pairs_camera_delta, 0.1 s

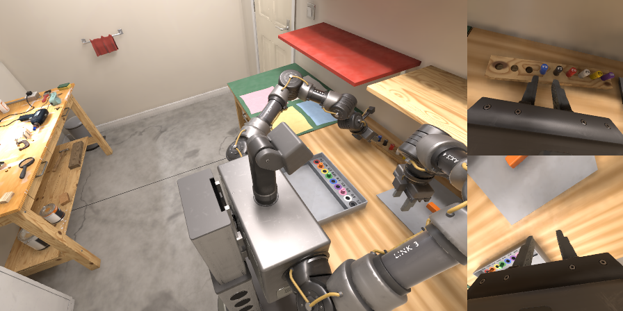R 541 146 755, 16 70 70, -1 70 -71, 44. L 647 -87 1084, 79 27 55, 27 64 -72, 27. Base. Camera 860, -16 -70 -70

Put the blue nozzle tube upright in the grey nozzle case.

R: position x=+0 y=+0 z=+0 | L: position x=+22 y=-2 z=+9 rotation rx=-1.0 ry=-4.0 rz=-4.0 | base forward=+0 left=+0 turn_left=+0.0
